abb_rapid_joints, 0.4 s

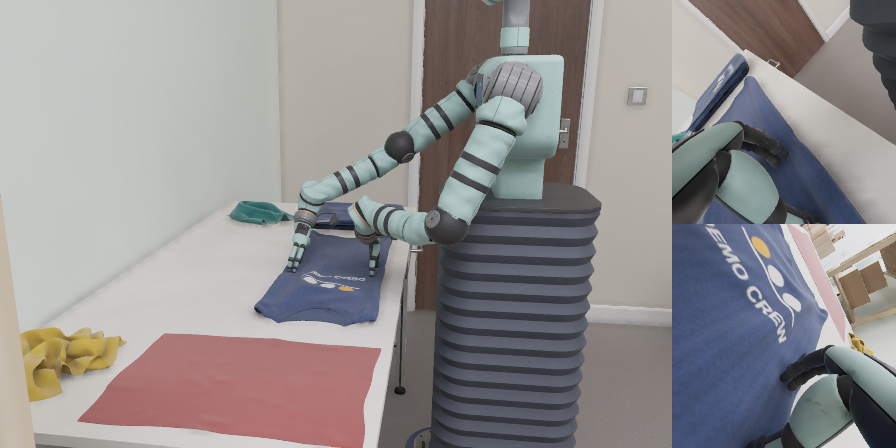R joints 52 5 -41 26 97 -54 -80, 542 -24 815, 24 1 -97, 1 100 1, 62, tips 12 2 104, 17 77 105, 3 77 105. L joints 21 14 -47 85 71 -72 -28, 328 -23 816, 0 0 -100, 1 100 0, 62, tips 13 -2 105, 17 -76 105, 4 -77 105. Torso joints 377. Base. Camera 186 1578 1359, 15 -96 -25, -99 -15 0
T_ROB_R: MoveAbsJ [51.9,5.1,-41.0,25.8,96.7,-53.8,-79.7], vmax, fine, tool0;
T_ROB_R: g_MoveTo 62.3;
T_ROB_R: Set_thumb [12.2,1.8,104.3];
T_ROB_R: Set_index [17.4,76.7,105.1];
T_ROB_R: Set_middle [3.4,76.6,105.3];
T_ROB_L: MoveAbsJ [21.3,13.8,-46.6,85.3,70.6,-72.3,-28.1], vmax, fine, tool0;
T_ROB_L: g_MoveTo 61.9;
T_ROB_L: Set_thumb [12.6,-2.2,104.6];
T_ROB_L: Set_index [17.3,-76.4,105.3];
T_ROB_L: Set_middle [3.6,-77.1,105.3];
Set_torso [377.5];
Set_base [0.0,0.0,0.0];

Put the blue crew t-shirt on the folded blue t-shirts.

T_ROB_R: MoveAbsJ [52.2,4.4,-40.8,24.3,96.8,-53.5,-80.6], vmax, fine, tool0;
T_ROB_R: g_MoveTo 52.4;
T_ROB_R: Set_thumb [12.9,7.5,104.2];
T_ROB_R: Set_index [18.0,70.5,105.0];
T_ROB_R: Set_middle [3.4,71.6,105.3];
T_ROB_L: MoveAbsJ [21.4,13.6,-46.6,84.6,70.7,-72.1,-28.6], vmax, fine, tool0;
T_ROB_L: g_MoveTo 53.7;
T_ROB_L: Set_thumb [12.7,-7.2,104.5];
T_ROB_L: Set_index [17.8,-71.7,105.3];
T_ROB_L: Set_middle [3.7,-71.9,105.2];
